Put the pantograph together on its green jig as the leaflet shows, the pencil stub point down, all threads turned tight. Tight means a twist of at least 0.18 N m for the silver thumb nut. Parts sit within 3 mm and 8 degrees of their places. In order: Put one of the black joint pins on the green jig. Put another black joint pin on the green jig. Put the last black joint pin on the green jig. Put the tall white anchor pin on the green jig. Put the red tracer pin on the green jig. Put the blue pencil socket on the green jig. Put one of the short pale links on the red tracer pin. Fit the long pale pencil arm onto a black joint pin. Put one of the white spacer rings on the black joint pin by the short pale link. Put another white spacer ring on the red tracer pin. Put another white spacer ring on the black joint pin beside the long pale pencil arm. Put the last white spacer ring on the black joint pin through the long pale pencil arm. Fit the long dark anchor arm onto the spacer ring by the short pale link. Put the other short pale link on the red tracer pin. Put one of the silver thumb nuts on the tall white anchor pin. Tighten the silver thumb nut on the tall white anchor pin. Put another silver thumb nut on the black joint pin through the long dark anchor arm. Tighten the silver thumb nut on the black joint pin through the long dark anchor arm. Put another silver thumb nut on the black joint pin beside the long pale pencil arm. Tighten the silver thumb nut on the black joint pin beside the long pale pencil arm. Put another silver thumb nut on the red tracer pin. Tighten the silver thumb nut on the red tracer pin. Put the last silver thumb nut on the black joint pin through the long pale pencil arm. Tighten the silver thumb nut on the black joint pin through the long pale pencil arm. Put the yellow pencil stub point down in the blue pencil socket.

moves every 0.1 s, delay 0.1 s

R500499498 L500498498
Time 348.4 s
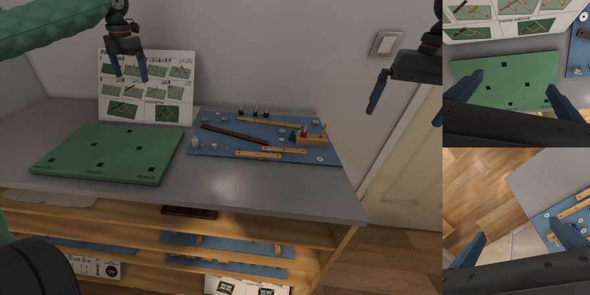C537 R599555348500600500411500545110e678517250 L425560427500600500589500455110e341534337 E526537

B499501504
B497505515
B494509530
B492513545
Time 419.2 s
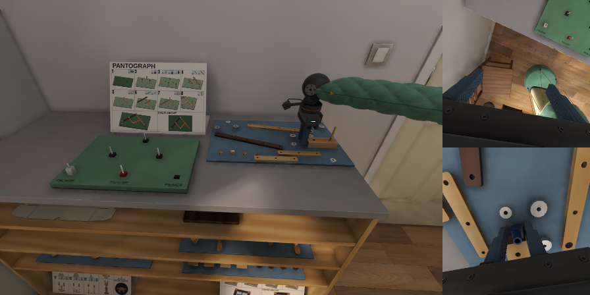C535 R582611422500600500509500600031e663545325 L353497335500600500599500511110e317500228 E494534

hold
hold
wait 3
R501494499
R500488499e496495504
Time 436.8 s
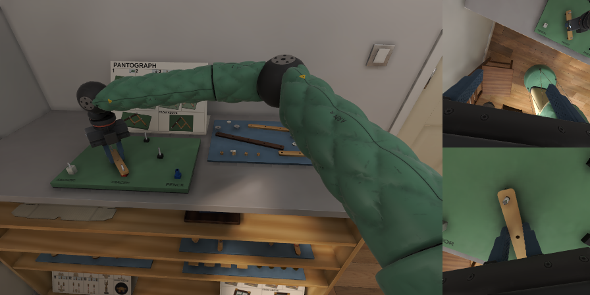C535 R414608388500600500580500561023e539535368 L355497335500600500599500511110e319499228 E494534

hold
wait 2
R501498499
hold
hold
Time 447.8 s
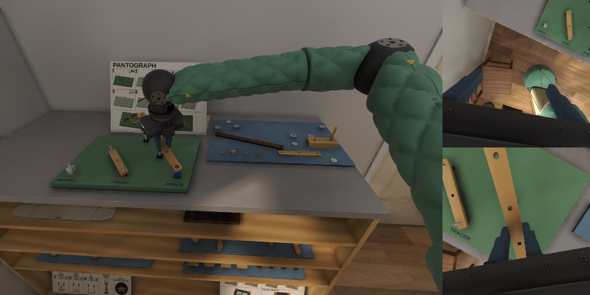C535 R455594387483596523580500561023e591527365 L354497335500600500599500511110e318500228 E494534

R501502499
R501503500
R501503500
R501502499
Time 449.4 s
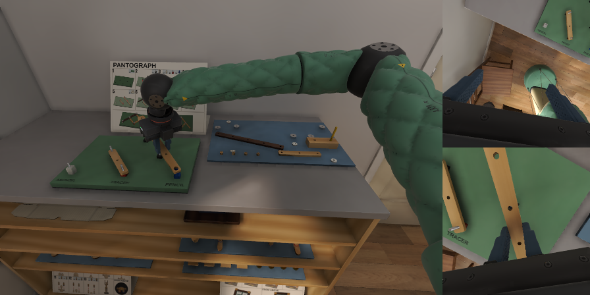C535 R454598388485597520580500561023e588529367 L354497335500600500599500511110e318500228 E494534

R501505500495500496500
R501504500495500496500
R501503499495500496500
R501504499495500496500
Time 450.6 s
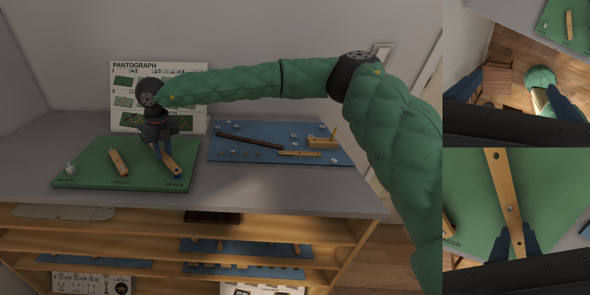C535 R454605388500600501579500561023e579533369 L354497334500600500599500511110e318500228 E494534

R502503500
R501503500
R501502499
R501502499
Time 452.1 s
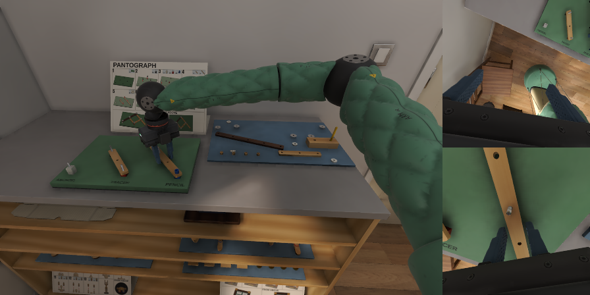C535 R454607388500600500579500561034e578535369 L354497334500600500599500511110e318500228 E494534

R502480500
R504473500500501499500e496486498
R510470502498503498500
R518472506496505497500
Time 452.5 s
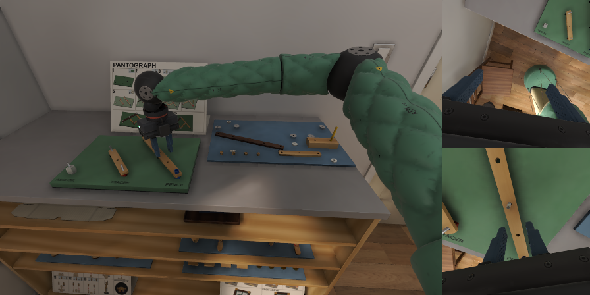C535 R456598389501600499580499559034e579529368 L354497334500600500599500511110e318500228 E494534

R531479511493508496500
R541487514491511495500
R548494516489513494500
R552496518487514493500
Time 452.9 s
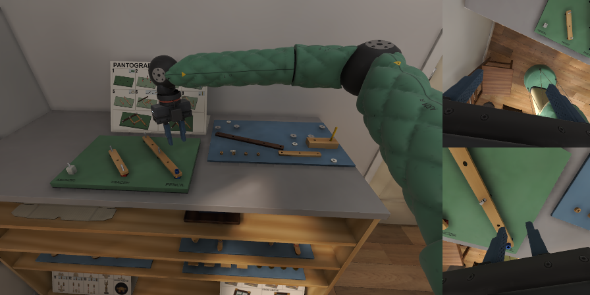C535 R468592394506599489587500549034e586528367 L354497335500600500599500511110e318500228 E494534

R552497518487514494500
R552498518487514494500
R551498518486514495500e519510497
R550498518486514496500e517509497
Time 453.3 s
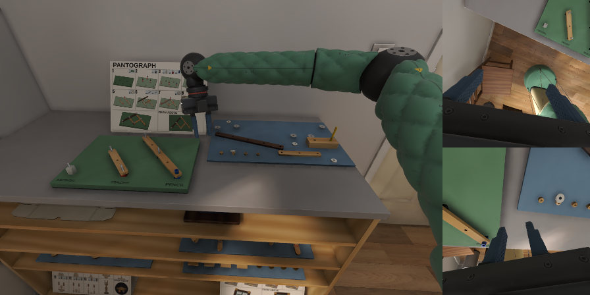C535 R489592401510594469595500531034e597531364 L354497334500600500599500511110e318500228 E494534

R548499517487514497500
R543503515488512497500
R534510512491509498500
R524517508493507499500
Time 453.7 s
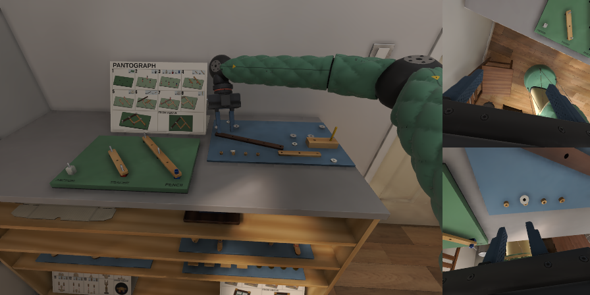C535 R508593409506586450599500512034e607534362 L354497334500600500599500511110e317500228 E494534

R513520504
R506521501
R502516499500500500500
R501510499
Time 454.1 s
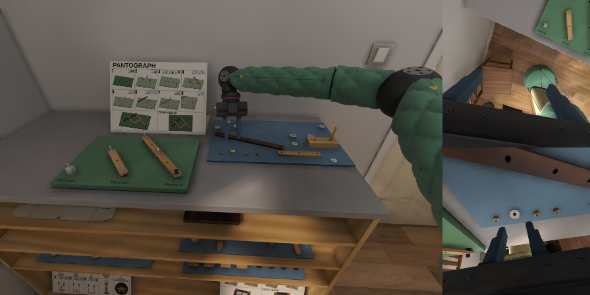C535 R512601410504584446600500508034e610540362 L354497334500600500599500511110e317500228 E494534

hold
R501500499
hold
hold
R500503498
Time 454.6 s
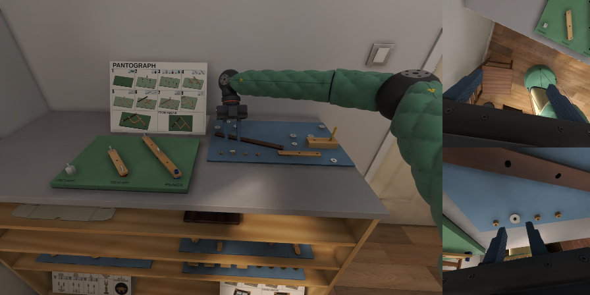C535 R512603410504584446600500507034e610541362 L354497334500600500599500511110e317500228 E494534

R500508496
R501514493
R502516492
R502514492
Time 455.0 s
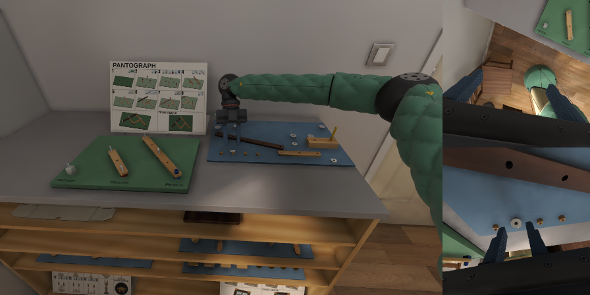C535 R512608409504584446600500508034e610543362 L354497334500600500599500511110e318500228 E494534

R501509494
hold
R501500498
hold
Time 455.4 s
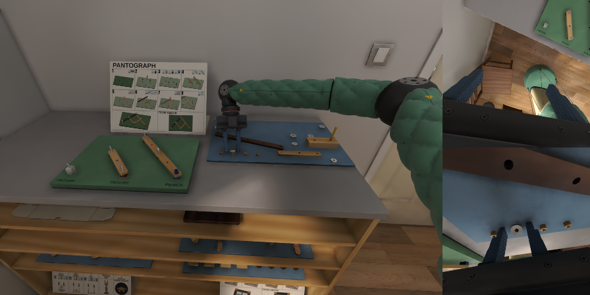C535 R512612407504584446600500507034e611546362 L354497334500600500599500511110e317500228 E494534

hold
R501499499500500500466
hold
hold
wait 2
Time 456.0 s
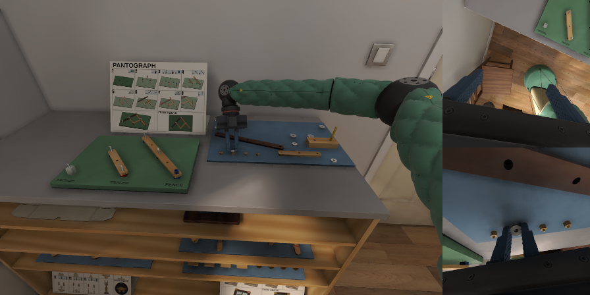C535 R512612407504584446600500507018e611545362 L354497334500600500599500511110e317500228 E494534

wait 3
R501494499
R501488499
R501477499e493490502
R499469499
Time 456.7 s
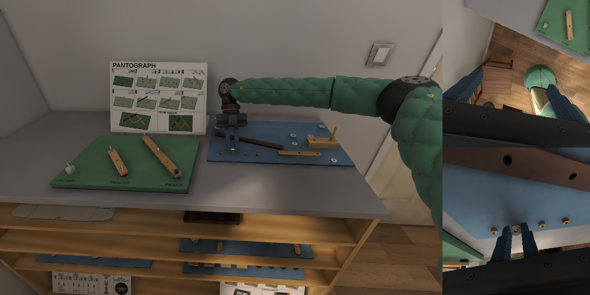C535 R512609407504584446600500507018e612545361 L354497334500600500599500511110e317500228 E494534

R493465498502500500500
R485468497502500500500
R472475496504500500500
R461486495506500500500
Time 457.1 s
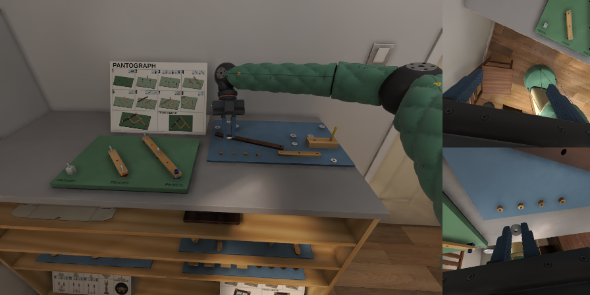C535 R508596406504585448600500507018e610538361 L354497334500600500599500511110e317500228 E494534

R451494494508500501500
R446497494509500501500e458494511
R442499493509500501500e455493510
R443499493509500501500
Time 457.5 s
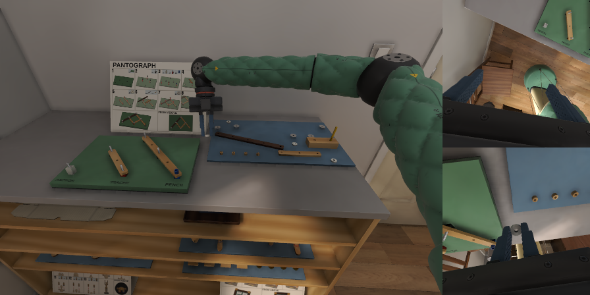C535 R487594404504591458600499508018e597534365 L354497334500600500599500511110e318500228 E494534

R443499493509500502500
R443499493510500502500
R443499494510500501500
R442499494510500501500
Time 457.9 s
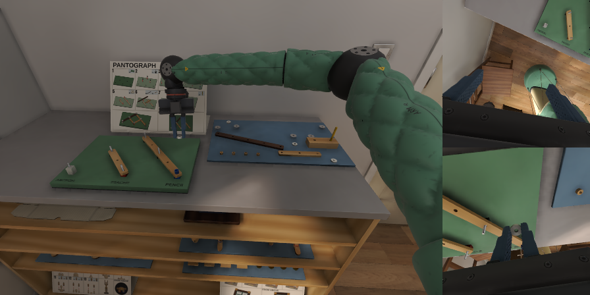C535 R463594402503595470600500508018e580531368 L354497334500600500599500511110e318500228 E494534

R444499493509500501500
R444499493509500501500
R442499493509500501500e443497497
R442499494510500502500e442496495
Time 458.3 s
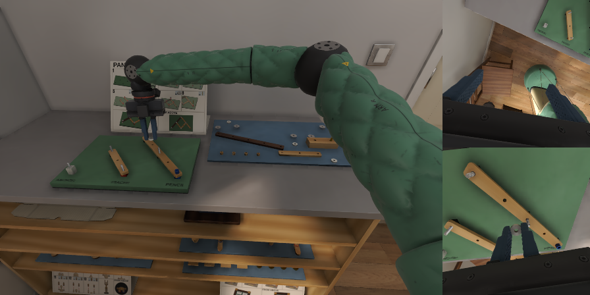C535 R436594400502599483600499508018e555527368 L354497334500600500599500511110e318500228 E494534

R444499493510500502500
R446500493509500501500
R453501494508500501500
R464502496507500501500
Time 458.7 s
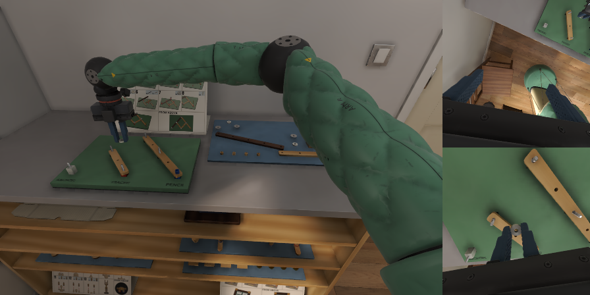C535 R415595398501600494600499508018e539525366 L354497334500600500599500511110e319500228 E494534

R478502498
R489502498502500501500
R496501499
hold
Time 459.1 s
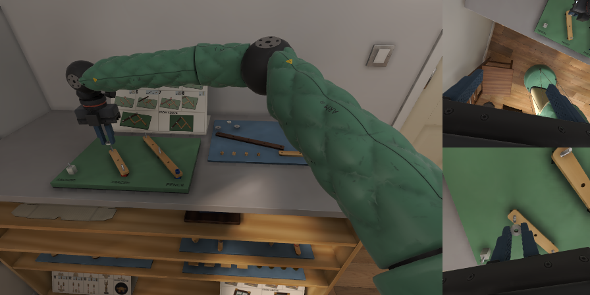C535 R407597397500600499600500508018e529526364 L355497335500600500599500511110e319499228 E494534

hold
hold
hold
R502499500
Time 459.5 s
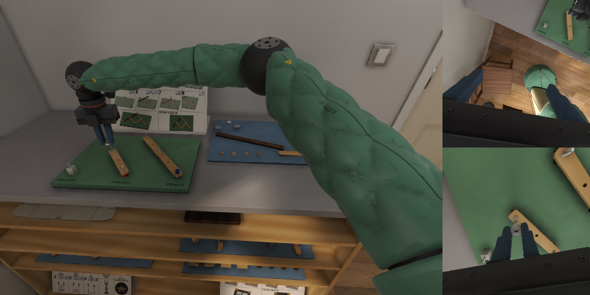C535 R406597397500600500600500508018e529526364 L355497334500600500599500511110e319499228 E494534

R502501502
R501502503
R500503503
R500503502501500500500
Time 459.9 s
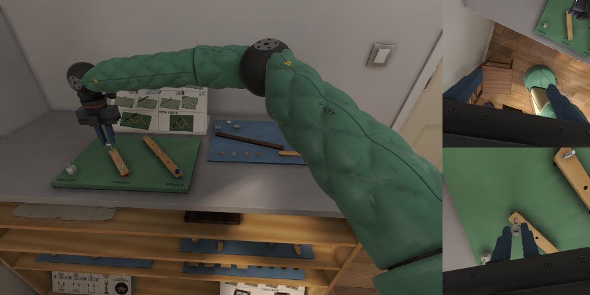C535 R406598398500600499600500508018e528527364 L355497335500600500599500511110e319499228 E494534

R501503501
R501504500
R501504499
R501505499
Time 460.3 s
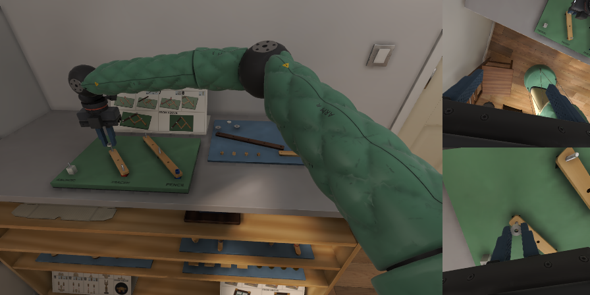C535 R406600399500600500600500508018e528528364 L355497334500600500599500511110e319499228 E494534

R501505499
R502505499
R502504498
R501504499
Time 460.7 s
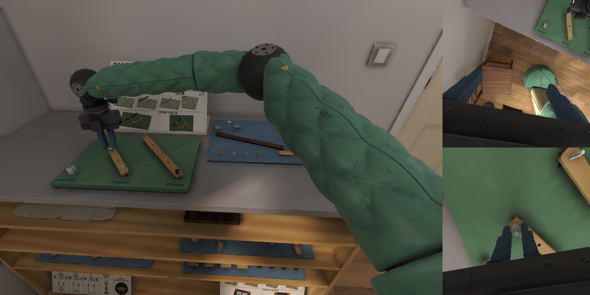C535 R406602399500600500600500508018e528529364 L355497334500600500599500511110e319499228 E494534

R501504499
R501504499
R501504499
R501503499
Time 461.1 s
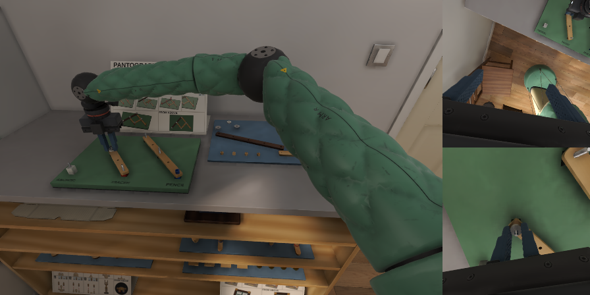C535 R406605399500600500600500508018e528530365 L355497334500600500599500511110e319499228 E494534

hold
hold
R501499499500500500515
hold
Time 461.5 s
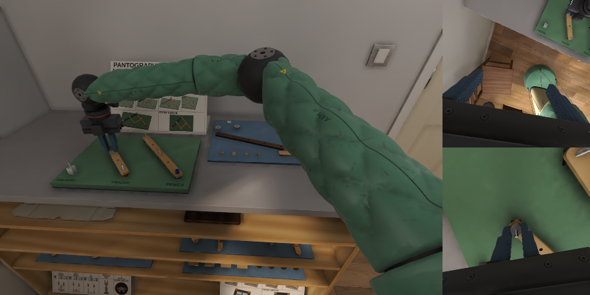C535 R406606399500600500600500508018e528531365 L355497334500600500599500511110e319499228 E494534

hold
hold
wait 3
R501494499
R501488499
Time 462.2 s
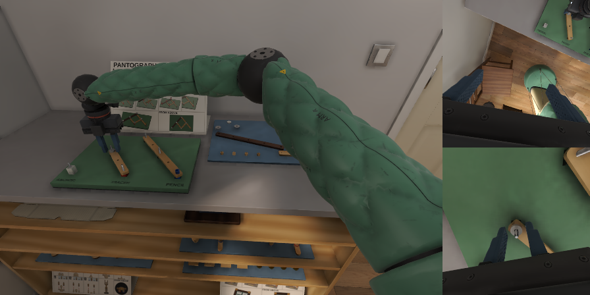C535 R406606399500600500600500508033e527531365 L355497334500600500599500511110e319499228 E494534

R503479500
R508474501500501500500
R517473505500503500500
R527477509500504500500
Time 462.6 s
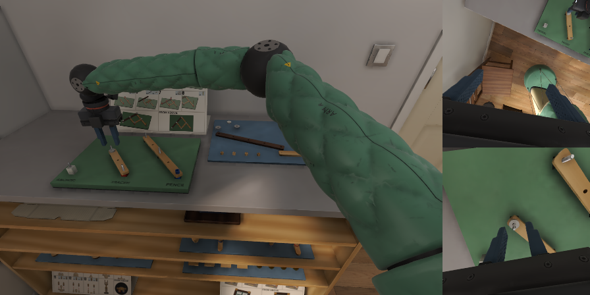C535 R408598399500600500600500507033e529527364 L355497334500600500599500511110e319499228 E494534

R539485515500506500500
R548492518500507500500
R553497520500508500500
R555498521500508500500
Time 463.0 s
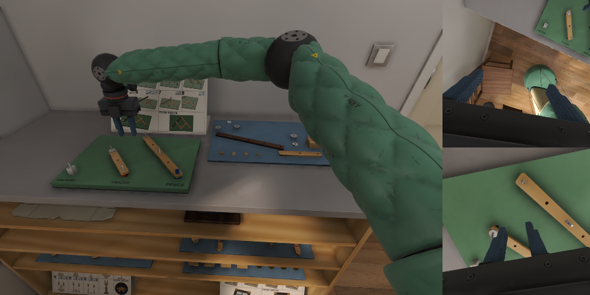C535 R424593406500600500600500498033e542523366 L355497335500600500599500511110e319499228 E494534

R553498520499508500500e536501503
R555498521500508500500
R555498521500508500500
R555498521500508500500
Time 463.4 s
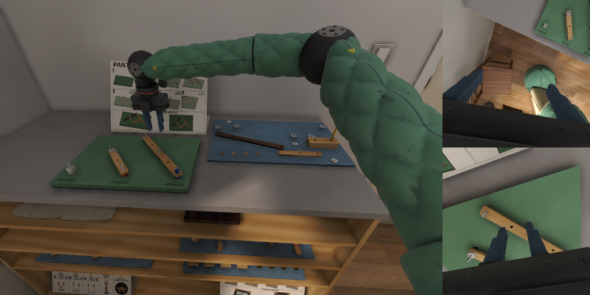C535 R449592416500600500599500485033e566521367 L354497334500600500599500511110e318500228 E494534

R554499520500508500500
R554499520500508500500
R554499520500508500500
R556498521500508500500
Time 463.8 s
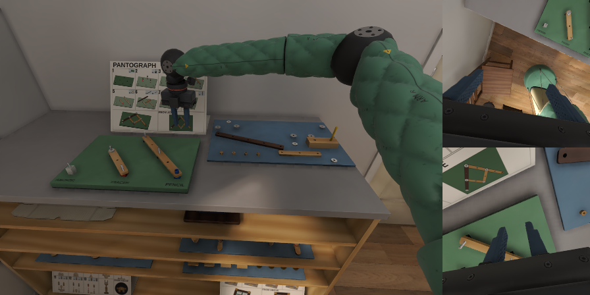C535 R468593423500600500597500475033e579521366 L354497334500600500599500511110e318500228 E494534

R554498520500508500500e528503496
R554498520500508499500
R554498520500508499500
R554499521500508500500
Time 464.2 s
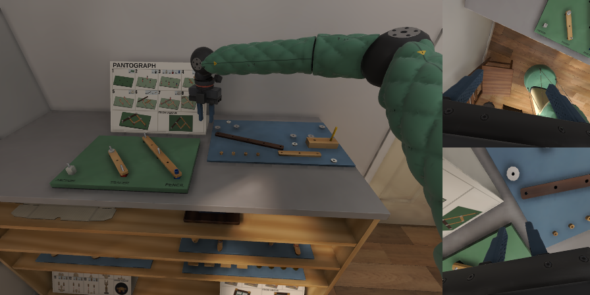C535 R490593432500600500593500464033e594521363 L354497334500600500599500511110e318500228 E494534

R551499524500509500500
R543499526500508500500
R532498533500508500500
R520499540500508500500
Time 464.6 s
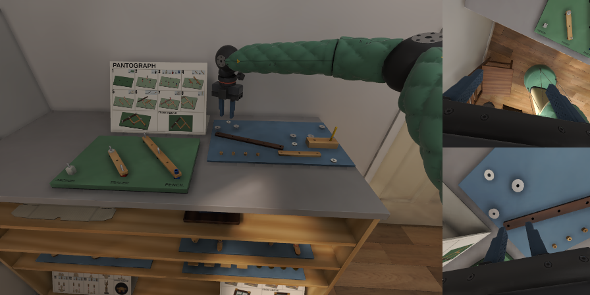C535 R509593443500600500588500453033e605524360 L354497334500600500599500511110e317500228 E494534

R507501545500508500500e464511514
R498504544500507500500
R495510536501505499500
R497517525501503499500
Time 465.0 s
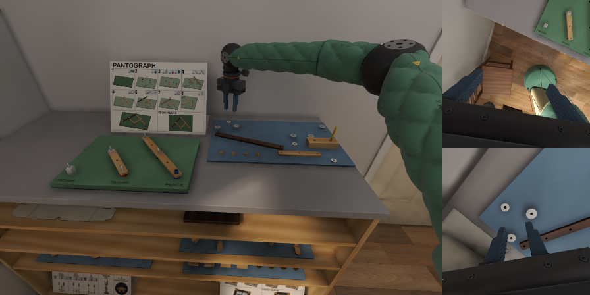C535 R512595463500600499582499443033e593528365 L354497334500600500599500511110e318500228 E494534

R499522514501502500500
R501522505
R501518500
R500510499
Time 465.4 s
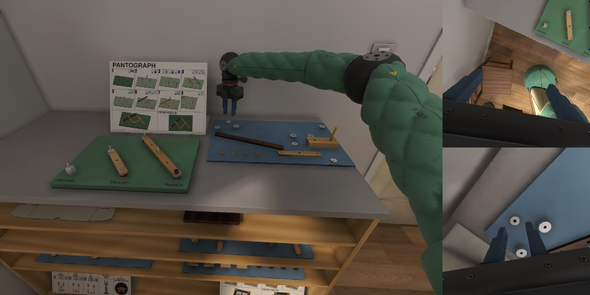C535 R512604466500600499581500442033e590533366 L354497334500600500599500511110e318500227 E494534

R500505499
hold
hold
hold
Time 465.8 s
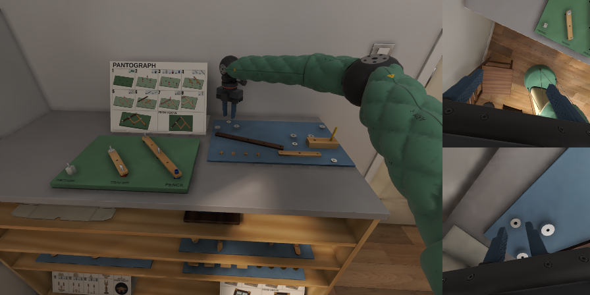C535 R511606467500600500581500442033e590534367 L354497334500600500599500511110e318500227 E494534

R501502499
R501506499
R501511499
R500514500
R500512500
